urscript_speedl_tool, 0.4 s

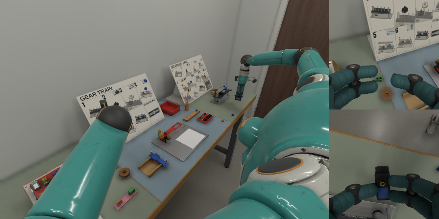R 494 508 1028, -2 100 -5, -40 -5 -91, 14, tips 0 -17 130, 12 14 130, -12 14 131. L -188 352 447, -34 65 68, 89 0 45, 16, tips 0 17 130, 12 -16 131, -12 -16 130. Base. Camera 589, -1 51 86, 100 2 0

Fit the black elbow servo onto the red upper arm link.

speedl(in_tool([-0.128, 0.208, -0.120, 0.02, 0.03, -0.59]), a=5) # right
rq_move(255) # right
set_thumb([0.000, 0.000, 0.000]) # right
set_index([0.000, 0.000, 0.000]) # right
set_middle([0.000, 0.000, 0.000]) # right
speedl(in_tool([0.000, 0.000, 0.000, 0.00, 0.00, 0.00]), a=5) # left
rq_move(221) # left
set_thumb([0.000, 0.000, 0.000]) # left
set_index([0.000, 0.000, 0.000]) # left
set_middle([0.000, 0.000, 0.000]) # left
set_base([0.000, 0.000, 0.000])
